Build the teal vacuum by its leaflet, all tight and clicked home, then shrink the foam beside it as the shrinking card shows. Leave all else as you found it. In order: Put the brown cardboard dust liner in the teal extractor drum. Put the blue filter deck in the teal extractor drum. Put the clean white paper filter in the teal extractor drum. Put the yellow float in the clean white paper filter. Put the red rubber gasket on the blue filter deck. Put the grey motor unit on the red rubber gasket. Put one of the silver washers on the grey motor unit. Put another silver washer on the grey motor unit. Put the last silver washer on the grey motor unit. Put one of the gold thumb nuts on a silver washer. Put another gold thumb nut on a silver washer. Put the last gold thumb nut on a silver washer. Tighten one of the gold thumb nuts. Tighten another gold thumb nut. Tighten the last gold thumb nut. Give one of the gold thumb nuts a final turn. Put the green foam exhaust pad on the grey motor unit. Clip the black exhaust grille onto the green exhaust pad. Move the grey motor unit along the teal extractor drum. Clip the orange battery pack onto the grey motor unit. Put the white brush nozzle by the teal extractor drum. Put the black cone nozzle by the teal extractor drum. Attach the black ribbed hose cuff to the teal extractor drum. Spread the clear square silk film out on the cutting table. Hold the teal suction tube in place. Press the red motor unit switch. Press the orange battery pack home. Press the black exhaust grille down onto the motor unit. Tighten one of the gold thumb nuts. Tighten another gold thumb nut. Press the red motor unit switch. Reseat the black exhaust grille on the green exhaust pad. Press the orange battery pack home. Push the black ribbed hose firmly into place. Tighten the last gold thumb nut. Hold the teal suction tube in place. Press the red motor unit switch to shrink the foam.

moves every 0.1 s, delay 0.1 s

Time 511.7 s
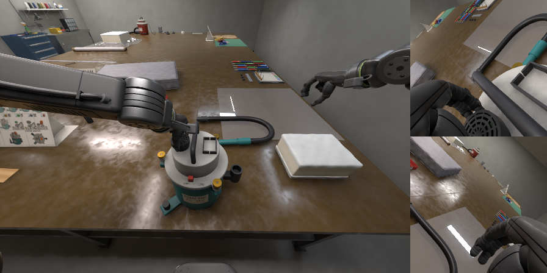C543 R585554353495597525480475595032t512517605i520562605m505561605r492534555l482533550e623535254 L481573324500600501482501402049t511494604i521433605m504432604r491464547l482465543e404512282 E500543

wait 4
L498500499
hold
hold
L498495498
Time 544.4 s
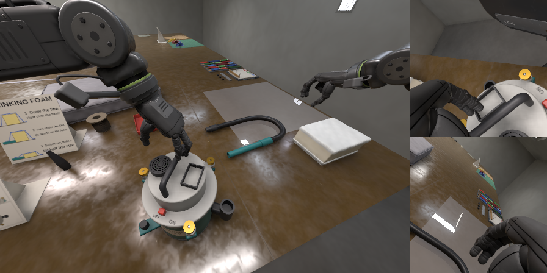C543 R585554353495597525480475595032t512517605i520562605m505561605r492534555l482533550e623535254 L472554302475597506405475518063t513498604i520424606m505422605r492466556l482468550e393516274 E500543

L437502531502480494500m501500500e466521468
L436506532502479494500t500491500i500504500m500502500r500500499l500499499e469527472
L437508532502479494500t500499500i500502500m500502500r499500500e474527475
L437508532502479495500t500495500i500503500m500504500r500500499
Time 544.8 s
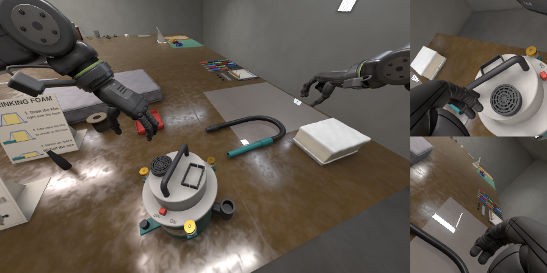C543 R586554353495597525480475595032t512517605i520562605m505561605r492534555l482533550e624535254 L452554313482598503402482495054t513492605i520426605m505425605r492466555l482467550e382524264 E500543

L436508532503479495500t500503500i501500500m500501500r500500501
L436508531503479495500i501500500
L436508531502479495500i500499500l500501501
L436508532502479495500
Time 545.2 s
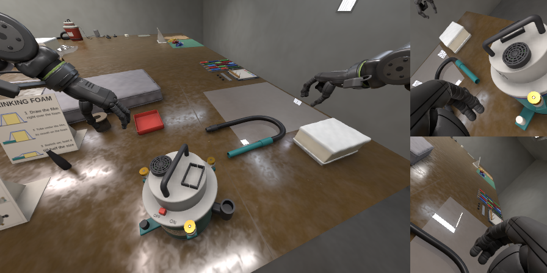C543 R585554353495597525480475595032t512517605i520562605m505561605r492534555l482533550e624535254 L433556323488599502404489473053t513493605i520427605m505427605r492466556l482467550e378531259 E500543

L436508532502478495500i499500500e495510493
L437507532503478495500r500500499
L437507531503478495500
L437507531503479495500
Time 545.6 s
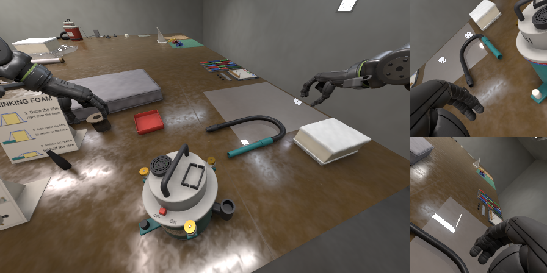C543 R586554353495597525480475595032t512517605i520562605m505561605r492534555l482533550e624535254 L412559334495600501413496450055t513494605i520427605m505427605r492466556l482468550e375536256 E500543

L436508531503479494500
L448507526502482496500
L468504515
L487501506501495500500
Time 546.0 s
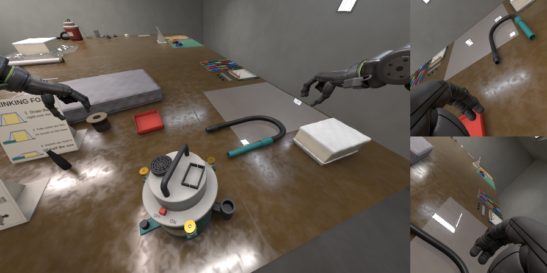C543 R586554353495597525480475595032t512517605i520562605m505561605r492534555l482533550e624535254 L392562345502600503428504431055t513494605i519427605m505427605r492466555l482468550e376537258 E500543

hold
hold
hold
hold
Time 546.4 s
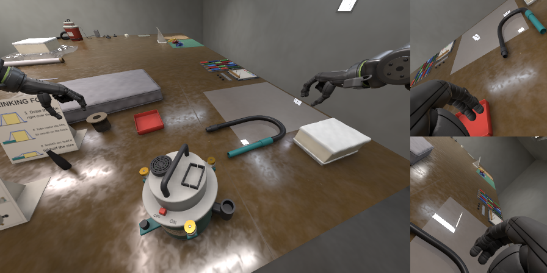C543 R586554353495597525480475595032t512517605i520562605m505561605r492534555l482533550e624535254 L388562347502600504431504428055t513494605i519427605m505427605r492466555l482468550e376537259 E500543

hold
hold
L501499499
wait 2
L501500499 B498501500
B494504499
B487508497
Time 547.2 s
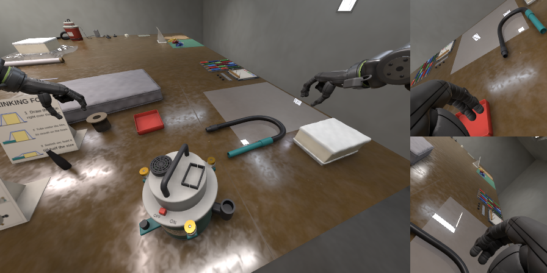C543 R585554353495597525480475595032t512517605i520562605m505561605r492534555l482533550e624535253 L388562347502600504431504428055t513494605i519427605m505427605r492466555l482468550e376537259 E500543

B479512495
B472516494
B466519492
B460523491
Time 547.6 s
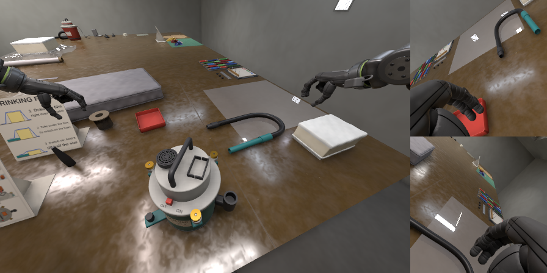C543 R585554352495597525480475595032t512517605i520562605m505561605r492534555l482533550e623535250 L388562346502600504431504428055t513494605i519427605m505427605r492466555l482468550e375538256 E500543

B455526490
B451529489
B448531488
B444533487
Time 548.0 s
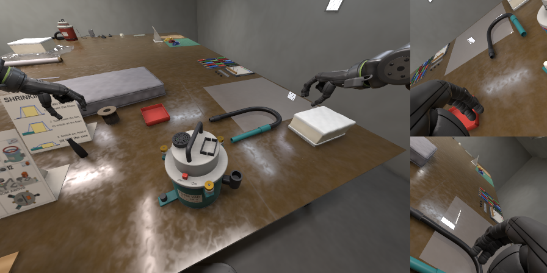C543 R585554353495597525480475595032t512517605i520562605m505561605r492534555l482533550e622535249 L388562347502600504431504428055t513494605i519427605m505427605r492466555l482468550e374537256 E500543

B441534486
B440535486
B440535487
B440535487
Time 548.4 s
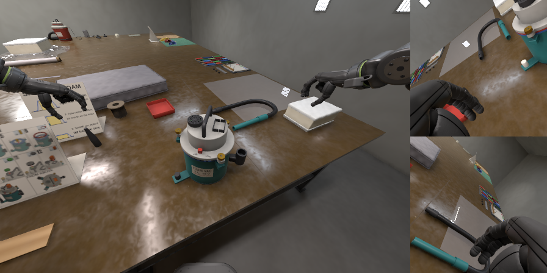C543 R585554353495597525480475595032t512517605i520562605m505561605r492534555l482533550e624535254 L388562347502600504431504428055t513494605i519427605m505427605r492466555l482468550e376538259 E500543

B441535487
B443534487
L500499499 B446532487
B450529488
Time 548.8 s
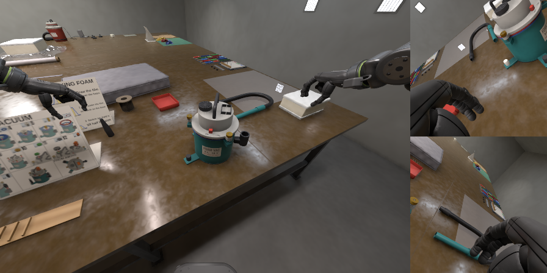C543 R586554353495597525480475595032t512517605i520562605m505561605r492534555l482533550e624535254 L389562347502600504431504428055t513494605i519427605m505427605r492466555l482468550e376537259 E500543

B454527490
B459524491
B465520492
B471517493
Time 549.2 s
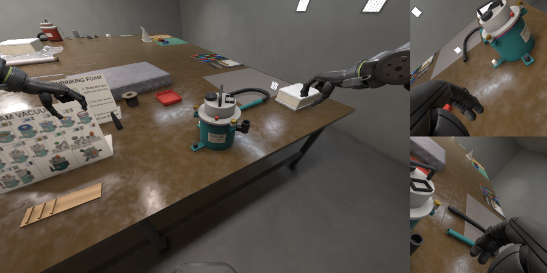C543 R586554353495597525480475595032t512517605i520562605m505561605r492534555l482533550e624535255 L389562348502600504431504428055t513494605i519427605m505427605r492466555l482468550e377537260 E500543

B477513495
B484509496
B492505498
B498503499
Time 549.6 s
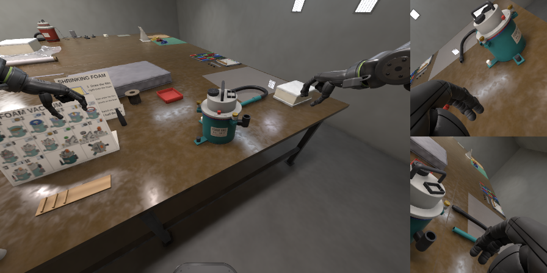C543 R586554353495597525480475595032t512517605i520562605m505561605r492534555l482533550e624535255 L389562348502600504431504428055t513494605i519427605m505427605r492466555l482468550e377537260 E500543

B500506499
B500513498
B501520497
B501528495
